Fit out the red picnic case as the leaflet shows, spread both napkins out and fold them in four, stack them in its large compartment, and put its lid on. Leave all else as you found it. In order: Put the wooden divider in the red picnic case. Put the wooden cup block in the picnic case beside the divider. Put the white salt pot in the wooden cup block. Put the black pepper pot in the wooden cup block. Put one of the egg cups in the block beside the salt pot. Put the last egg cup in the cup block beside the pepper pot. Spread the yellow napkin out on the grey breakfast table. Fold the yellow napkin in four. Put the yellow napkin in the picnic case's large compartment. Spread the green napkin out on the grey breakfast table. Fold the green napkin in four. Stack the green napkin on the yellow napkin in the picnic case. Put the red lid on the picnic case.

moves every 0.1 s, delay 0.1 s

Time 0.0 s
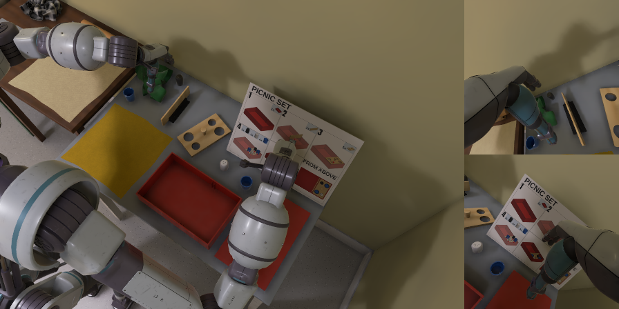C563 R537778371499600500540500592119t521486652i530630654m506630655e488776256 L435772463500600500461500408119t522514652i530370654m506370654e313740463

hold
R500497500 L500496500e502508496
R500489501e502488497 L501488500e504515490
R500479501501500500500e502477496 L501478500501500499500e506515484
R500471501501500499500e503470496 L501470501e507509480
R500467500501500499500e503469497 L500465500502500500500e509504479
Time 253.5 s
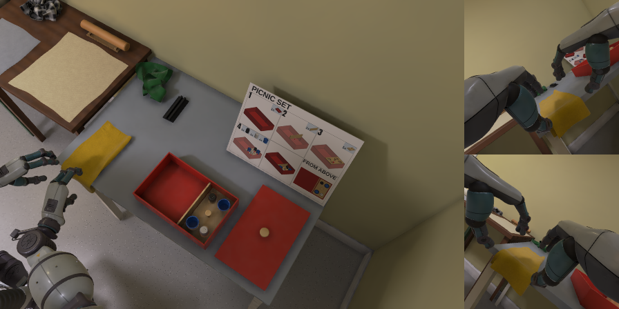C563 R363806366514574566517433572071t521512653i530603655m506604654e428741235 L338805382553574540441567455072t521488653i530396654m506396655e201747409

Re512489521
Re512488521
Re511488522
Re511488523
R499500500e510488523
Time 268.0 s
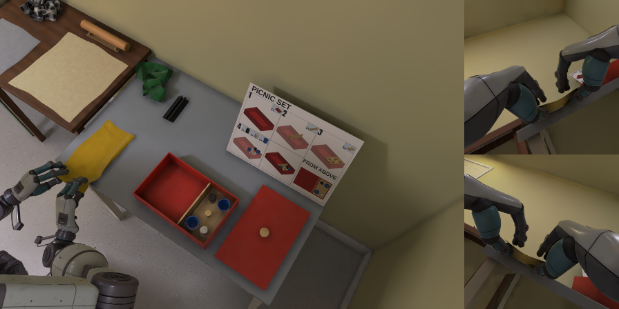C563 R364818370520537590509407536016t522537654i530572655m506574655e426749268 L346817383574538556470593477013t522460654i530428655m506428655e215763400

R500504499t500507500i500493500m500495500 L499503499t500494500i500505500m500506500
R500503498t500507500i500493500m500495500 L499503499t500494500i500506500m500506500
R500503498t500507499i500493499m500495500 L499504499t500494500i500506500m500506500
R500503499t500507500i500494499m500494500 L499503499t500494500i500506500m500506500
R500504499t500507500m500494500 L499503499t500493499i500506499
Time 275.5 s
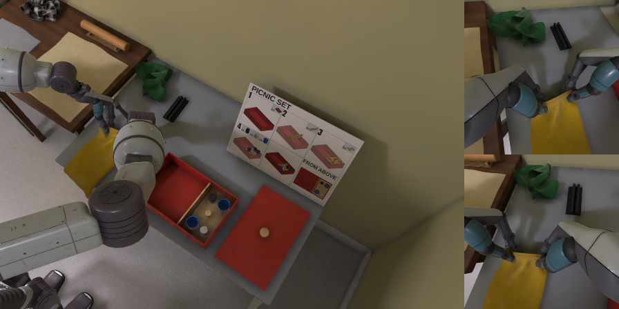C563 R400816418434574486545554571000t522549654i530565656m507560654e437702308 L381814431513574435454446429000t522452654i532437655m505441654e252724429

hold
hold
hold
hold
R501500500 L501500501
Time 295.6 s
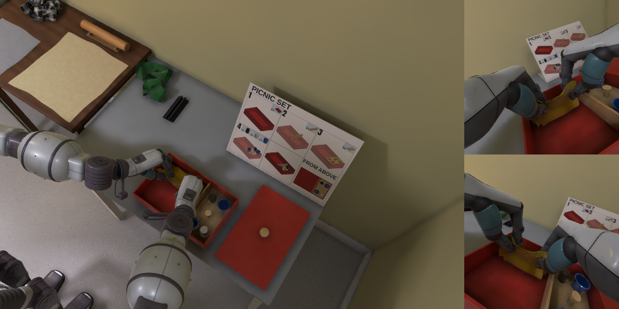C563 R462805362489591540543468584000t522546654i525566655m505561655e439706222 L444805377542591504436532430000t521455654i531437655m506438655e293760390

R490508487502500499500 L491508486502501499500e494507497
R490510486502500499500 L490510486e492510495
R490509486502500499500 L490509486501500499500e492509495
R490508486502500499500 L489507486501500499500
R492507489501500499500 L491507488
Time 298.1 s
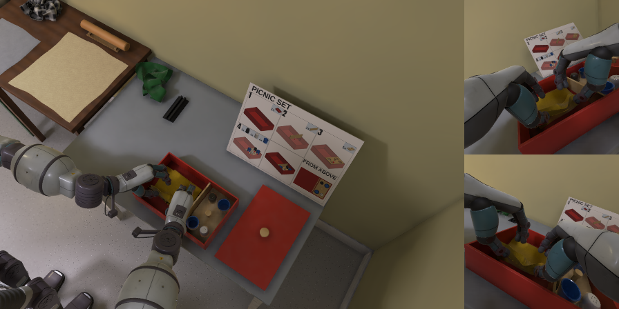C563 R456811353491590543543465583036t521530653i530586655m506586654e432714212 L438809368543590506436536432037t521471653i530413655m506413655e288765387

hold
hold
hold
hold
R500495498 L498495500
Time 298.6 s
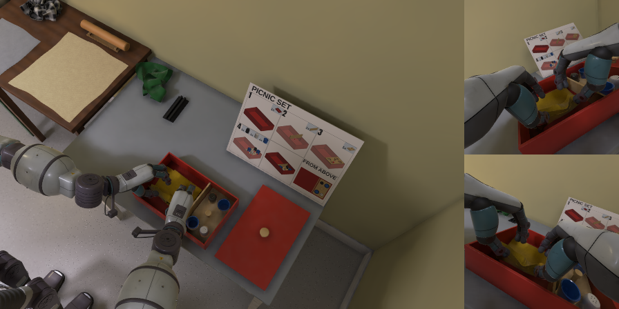C563 R456810353491590543543464583036t521530653i530586655m506586654e432714212 L438809368543590506436536432037t521471653i530413655m506413655e288765387

R500485494 L494485500
R501475492 L490475500e495494511
R501469491 L487470499e494492513
R499471500501499499500 L483471501499499499500e489494514
R496477516501498498500 L476474508497497498500
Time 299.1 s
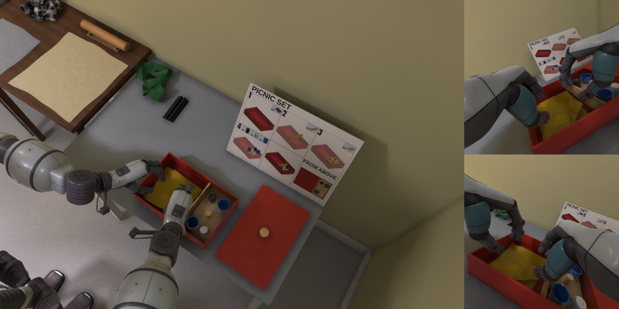C563 R456799351492590543543464583036t521530653i530586655m506586654e433704208 L433798368544590506437536432037t521471653i530413655m506413655e285762392

R491487533502498498500 L468478515494496496500
R490491548503497497500 L459482523491494493500e452507515
R486497555503497496500e507528533 L452485528490493491500e443508514
R486499556503497495500e506530536 L449486530490492491500e439508512
R485500554503497496500 L449486528489493491500e439507509
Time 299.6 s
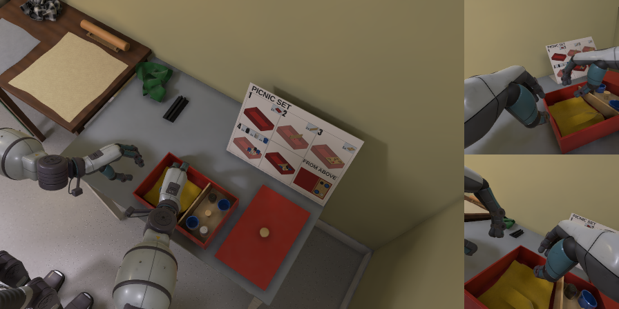C563 R451795373494588547536458583036t521530653i530586655m506586654e437712222 L413788378554584500448533421037t521471653i530413655m506413655e261766399

R487498555504497496500 L450486528489493491500e438504507
R487500555503497496500 L450487528489492491500e438501504
R486500555503497495500 L450487529490492491500e439498502
R487499555503497495500 L450487529490492490500e439496501
R487500554504497496500 L450487528490492490500e439494499
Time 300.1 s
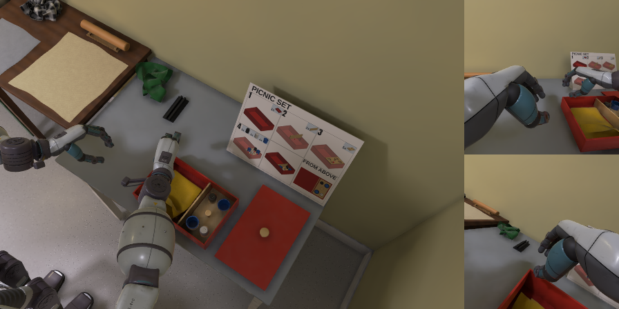C563 R444795401498586551528451583036t521530653i530586655m506586654e439723243 L388781392567574494464525410037t521471653i530413655m506413655e231766401

R486499555504497496500 L450487527489493491500e440492497
R486499555504497495500 L451486528489493491500e440488496
R486500555503498495500 L450488528489492491500e441485494
R487500555503498496500 L450487528490492491500e442482493
R487499555504497496500 L451486527490493491500e443479492
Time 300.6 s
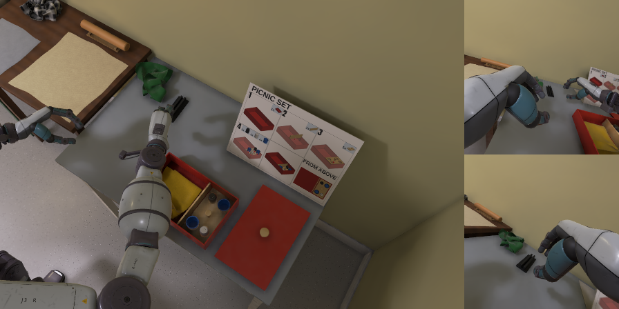C563 R437794429501583556521445581036t521530653i530586655m506586654e436733267 L363773405580560491480513403037t521471653i530413655m506413655e201759398

R486501554504497496500 L451487527490493491500e445477491
R487500554503497495500 L455488525490493492500e450476491
R487499554503498496500 L464491520492494493500e461479492
R487499554503497496500 L476494514495496495500
R486501554503497496500 L488498506
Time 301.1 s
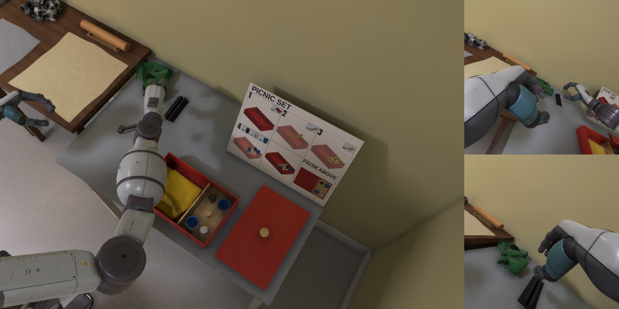C563 R430794456503579561512439579036t521530653i530586655m506586654e428740292 L343767416587548492491500400037t521471653i530413655m506413655e179749394

R488500550504498496500
R490500540503499497500 L501500500
R494502525502499498500
R498499512
hold
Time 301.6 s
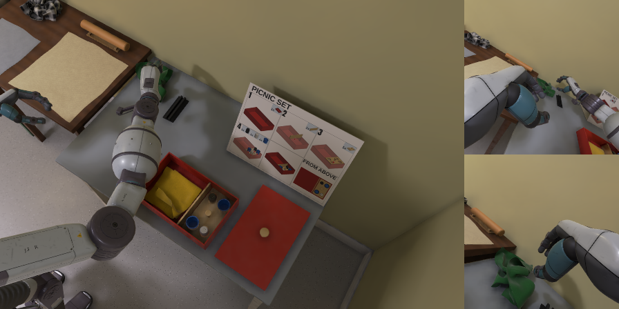C563 R426794474504577564507436576036t521530653i530586655m506586654e419743308 L342767417588547492491500400037t521471653i530413655m506413655e178748394

hold
hold
hold
B507500500
B520500500
B531500500
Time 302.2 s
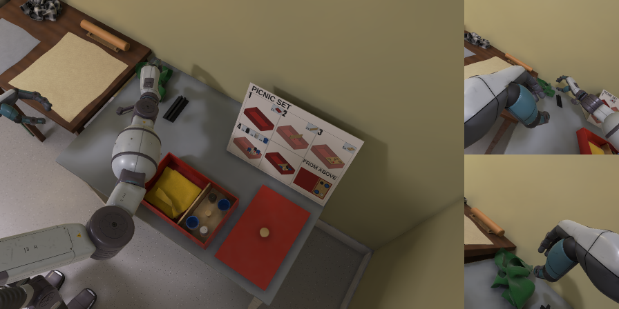C563 R426793474505576564507435576036t521530653i530586655m506586654e420744310 L342767417588547492491500400037t521471653i530413655m506413655e179748396

R503505505499500500500 B532500501
B520500501
hold
hold
hold
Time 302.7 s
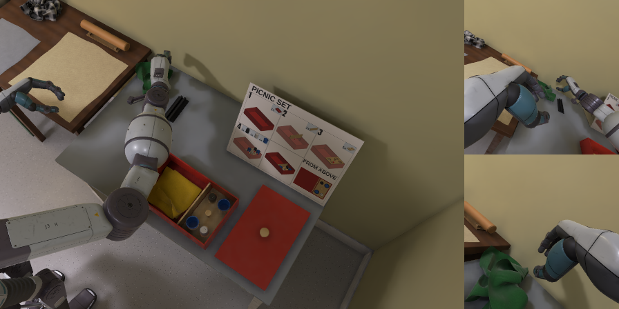C563 R432796485504577563507436577036t521530653i530586655m506586654e425743318 L349768428588548492491499400037t521471653i530413655m506413655e184748404

hold
hold
R503506504
hold
hold
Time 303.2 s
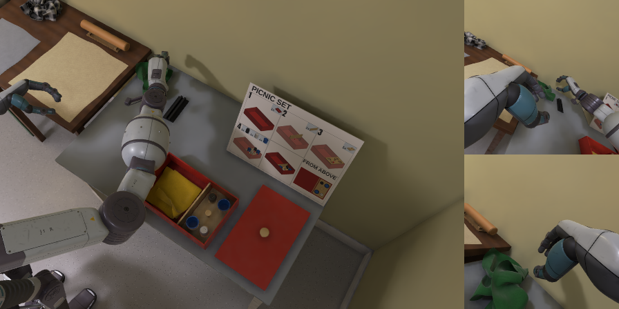C563 R432795484505577564507436577036t521530653i530586655m506586654e425743318 L349768427588548492491500400037t521471653i530413655m506413655e184748403

hold
hold
R505509506500496500500t500497500i500503500m500503500
R508517511500491500500
R511523515500487500500
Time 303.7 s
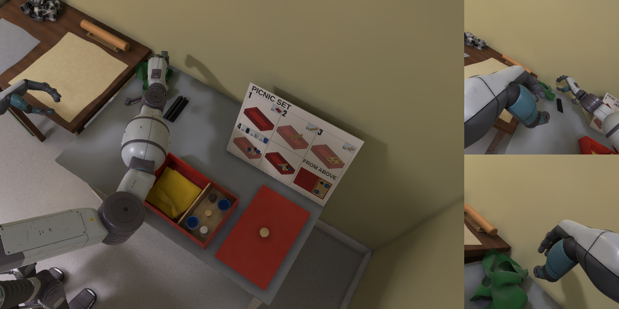C563 R432796484503577564504436577039t521528653i530587655m506587654e424743321 L348767426588547493491500400037t521471653i530413655m506413655e184748403

R512525516500485500500
R508524515500488500500
R502522515500493500500
R496520514499497500500
R492517514
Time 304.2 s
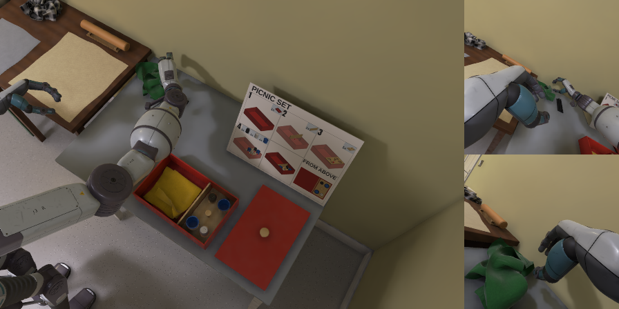C563 R435807492490576564489435575042t521527653i530589655m506589654e410740342 L348767426588548493492500400037t521471653i530413655m506413655e184748403

R490512513
R487507512
R488503511
R488501510
R489498507
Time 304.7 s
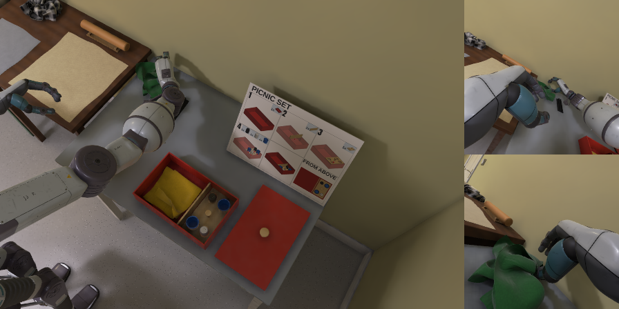C563 R429812498490577563489436576042t521527653i530589655m506589654e401740351 L348767426588547493491500400037t521471653i530413655m506413655e184748403

R491494503
R494494499
hold
hold
hold
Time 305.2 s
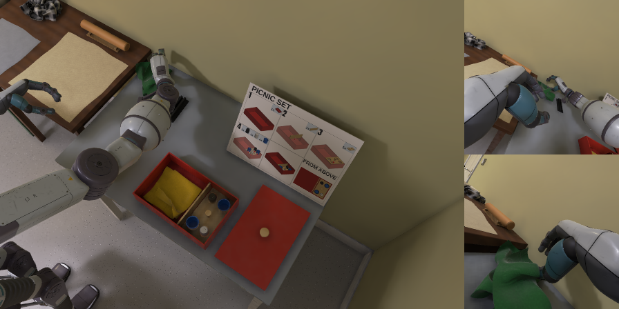C563 R426810499491577563489436576042t521527653i530589655m506589654e404740348 L348767426588547493491500400037t521471653i530413655m506413655e184748403

hold
hold
R502488497498504500500
R502477493495508500500t500498500i500502500m500502500
R500471487492512500500
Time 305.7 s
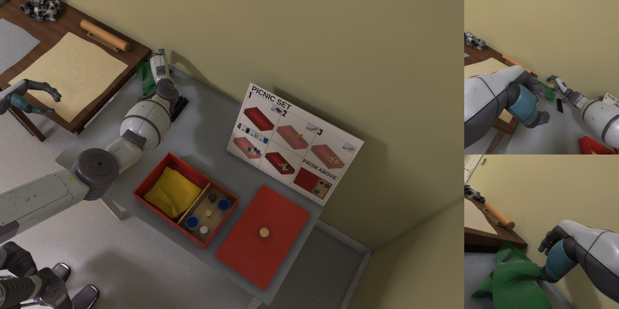C563 R426808499493578562492438578042t521527653i530589655m506589654e411739342 L348767426588547492491500400037t521471653i530413655m506413655e184748403

R494478484489514501500m500502500
R488490484488515501500
R486499487488516501500
R486507489488515501500
R489508491489514501500
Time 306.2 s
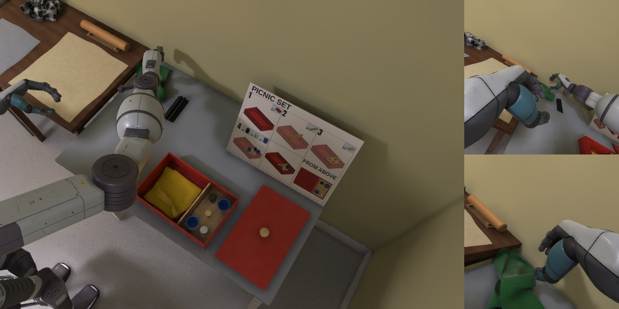C563 R423802491505588547513452587046t521525653i530591655m506591654e426721338 L348767426588547493491500400037t521471653i530413655m506413655e184748403

R493511493492509500500
R495517495495504500500
R498522498e492508505
R499523500e491513504
R500522501e490515503
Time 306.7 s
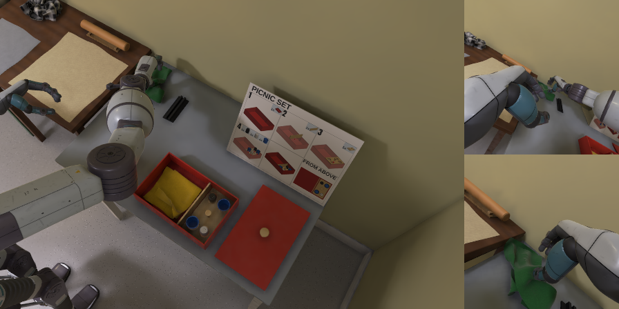C563 R420810487510592538523461589046t521525653i530591655m506591654e424720341 L348767426588547493491500400037t521471653i530413655m506413655e184748403

R500521500e490516502
R499513500e493511501
R500505500e497505500
Re499503500
Rt501498500
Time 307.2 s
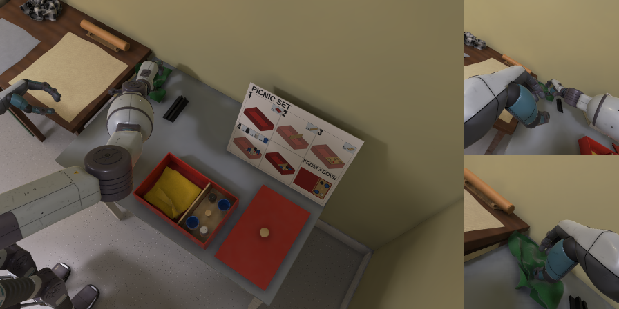C563 R420816487510592538523461589045t521526653i530591655m506591654e421724342 L348767426588547493491500400037t521471653i530413655m506413655e184748403

hold
Rt501497500
hold
R501503501498502501500t500497501
R501504502495503502500t500496501
R502504503491505503500
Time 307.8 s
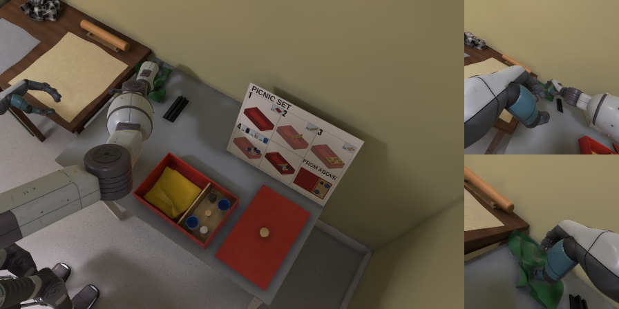C563 R420816487509593535526464590044t521526653i530591655m506591654e421721344 L348767426588547493491500400037t521471653i530413655m506413655e184748403

R502506503488506504500
R503507503487508505500t500495501
R503507502486508505500
R504507502486508505500t501493501
R504506503487507504500e478497522
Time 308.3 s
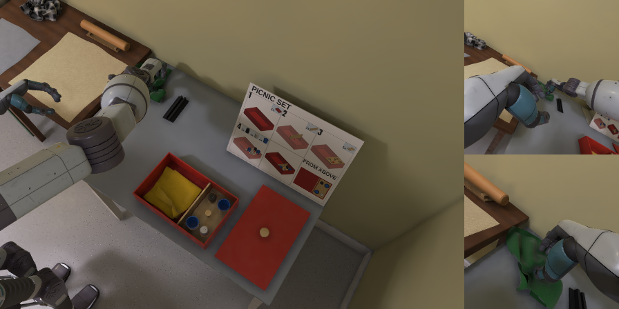C563 R421818488504599513539487591043t522528653i530591655m506591654e413708358 L348767426588547493492500400037t521471653i530413655m506413655e184748403

R502506503489506503500t500492501e482506515
R501506501492505503500t500492501e486508510
R500505500495503501500
R500504499498501500500t500491501
Rt500493500
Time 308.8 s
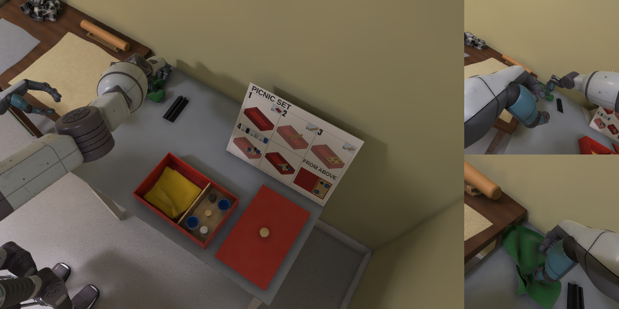C563 R422819488500600500545500589047t522524654i530591655m506591654e406710363 L348767426588547493491500400037t521471653i530413655m506413655e184748403

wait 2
Rt500496500
hold
Rt500501500i500499500
Rt501510499i500493499m500497499
Rt501520496i500487497m500494498
R500503499t502529493i500482495m500490497
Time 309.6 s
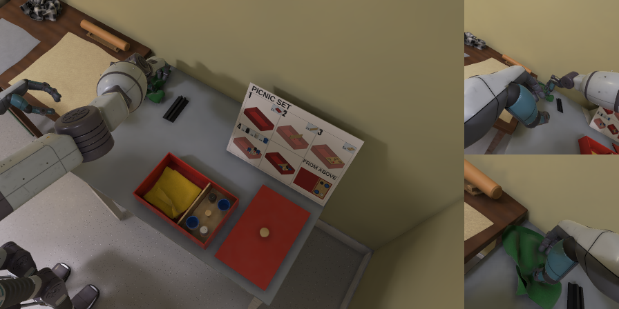C563 R422819488500600500545500589041t522527653i530587654m506590654e407710363 L348767426588547493491500400037t521471653i530413655m506413655e184748403

R499502499t502525493i500485496m500491498
R499501499t502516496i500489498m500492499
R499500499t501508498i500493499m500493500 L500500500
R499500498t501507499i500493499m500494500
Rt501509498i499491498m500494500
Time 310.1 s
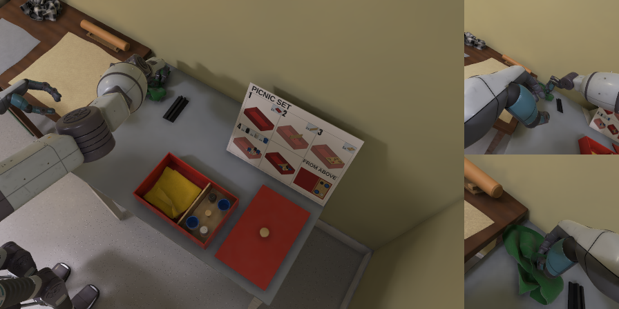C563 R422819487500600501545499589002t523552647i530572651m506577652e407710362 L348767426588547493491500400037t521471653i530413655m506413655e184748403

R499501499t501510497i499489497m500494499
R499501499t501511496i499487496m500494499
R499502498t501513496i500486496m500494499
R499501498t501514495m501494498
R498494496502500499500i500485495m501494498e511496492
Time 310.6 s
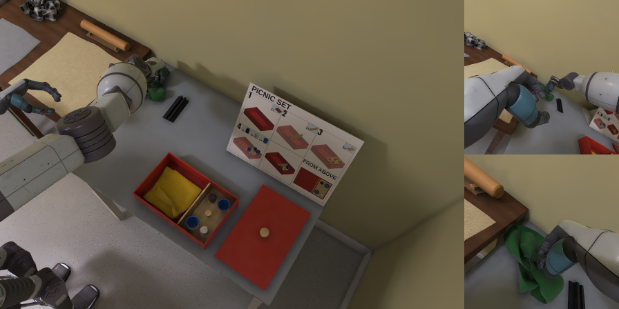C563 R421819487501600501545499589000t523552649i529571653m506571652e408709362 L348767426588547493491500400037t521471653i530413655m506413655e184748403

R496481494505500498500t501516494i500484494m501494498e523489484
R495464491508500496500i499483494m500494498e534479476
R493450488511500494500e538472471
R491445485513501494500t501517493m500494498e538474467
R490444483513501494500t502518493i500482493m500494498e534478466
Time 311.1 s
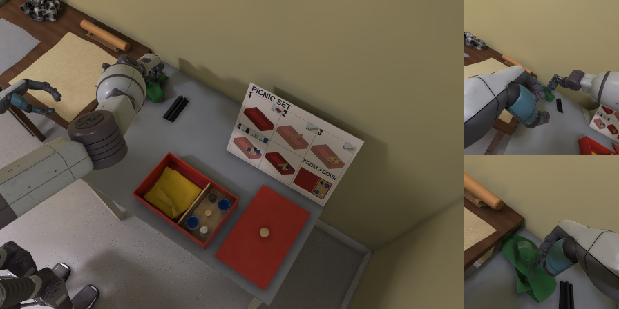C563 R419804483507599513545485588000t523552650i529571654m506569652e424699350 L348767426588547492491500400037t521471653i530413655m506413655e184748403

R489445480513500494500e531483465
R488447476513500493500t502519493m500494498e529486464
R488450471510498495500t502519492i500481493e527483464
R487454467504494498500t502520492m501493497e525474465
R488455463499491500500e524467463
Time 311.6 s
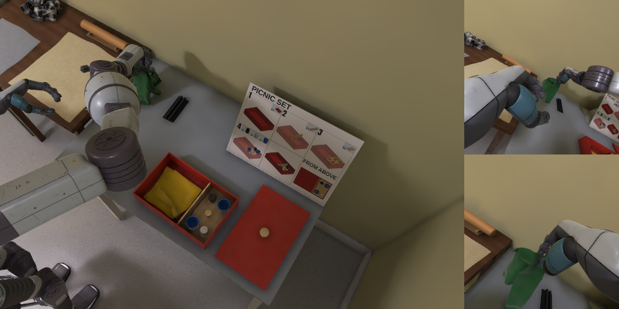C563 R414777472517593534541462583000t523552650i530571654m506568653e439690332 L348767426588547492491500400037t521471653i530413655m506413655e184748403

R486460459497490501500i499481492e522466462
R485465455497490501500t501521491i498480492m500493497e520469460
R485465455497490501500e518469459
R486466454497490501500e516470458
R485467454497490501500t502522491e513471457
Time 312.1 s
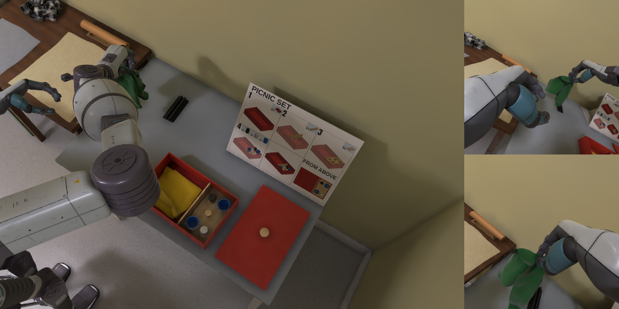C563 R407756452511593534527464589000t523551651i529570655m506567653e449675312 L348767426588547492491500400037t521471653i530413655m506413655e184748403

R485465454497490501500e511471456
R485464454497490501500e508470456
R485468454497490501500i501479492e507472456
R486466455497490501500m501493497e504473456
R488469461497492501500e502476461
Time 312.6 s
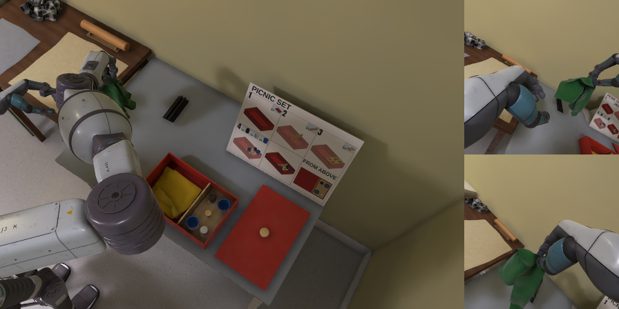C563 R399739429505594533512466593000t523551651i530570655m506567653e453662290 L348767426588547492491500400037t521471653i530413655m506413655e184748403

R490476469497493501500t502523490e501481468
R493487480e500488481
R498495492498498501500e500494491
Re500498498
Rm500493497
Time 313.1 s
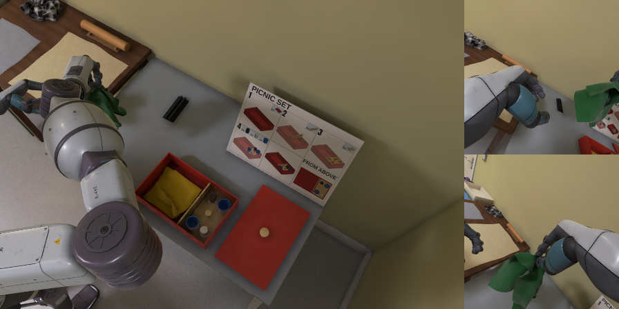C563 R395730417502595531505469595000t523551651i532569655m506566653e453657281 L348767426588547493491500400037t521471653i530413655m506413655e184748403

hold
hold
hold
Rt502524490i497480491
R500501500
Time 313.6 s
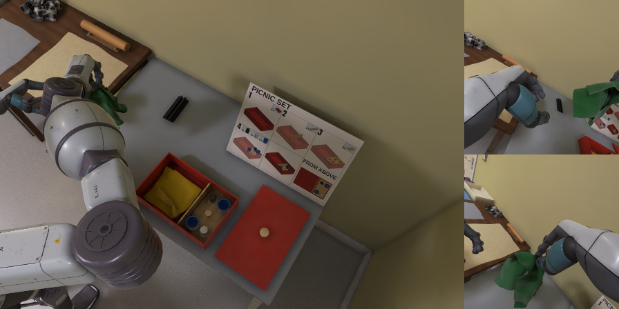C563 R395730417501595531505469595000t523551651i532569655m505566653e453657281 L348767426588547493491500400037t521471653i530413655m506413655e184748403

hold
hold
hold
hold
hold
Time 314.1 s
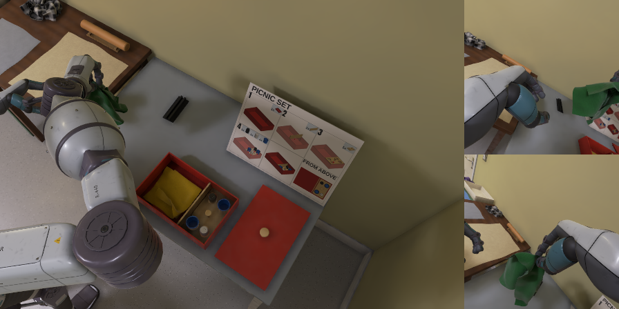C563 R395730417501595531505469595000t523551651i532569655m505566653e453657281 L348767426588547493491500400037t521471653i530413655m506413655e184748403

hold
hold
hold
hold
hold
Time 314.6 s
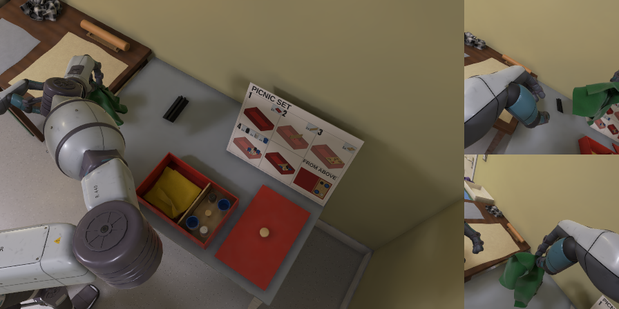C563 R395730417501595531505469595000t523551651i532569655m505566653e453657281 L348767426588547493491500400037t521471653i530413655m506413655e184748403

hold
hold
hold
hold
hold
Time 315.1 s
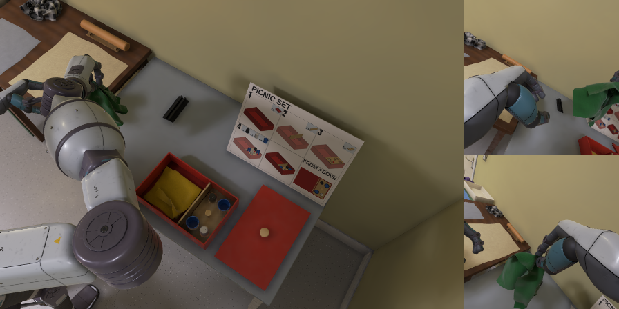C563 R395730417501595531505469595000t523551651i532569655m505566653e453657281 L348767426588547493491500400037t521471653i530413655m506413655e184748403

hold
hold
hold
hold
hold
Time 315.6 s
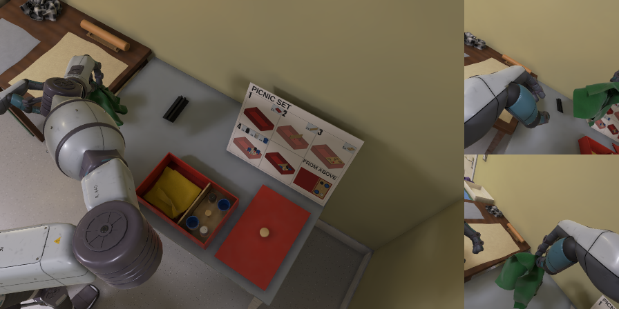C563 R395730417501595531505469595000t523551651i532569655m505566653e453657281 L348767426588547493491500400037t521471653i530413655m506413655e184748403

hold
R502494499499496500500 L503498499499502497500t500501500m500499500
R505488497497492499500 L506497498497504493500
R508479496495487499500e492463491 L510495498496506489500
R509476494494484499500e488452491 L511494497495508486500
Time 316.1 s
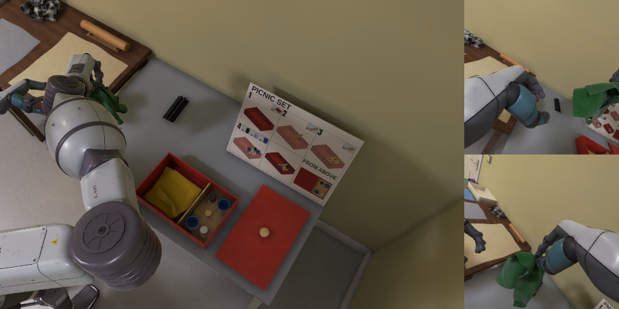C563 R397727417500596528498472596000t523551651i532569655m505566653e452650278 L350766426590542488488498401038t521471653i530413655m506413655e183749402

R510473495494484499500e487454492 L512494497494508486500
R510475496495486499500e490469494 L511494497495507487500
R510477497494487499500e496487495 L511494497495507487500
R511477496494486499500e503508494 L513495496495508486500
R510475495494485500500e506518495 L514492497494508485500
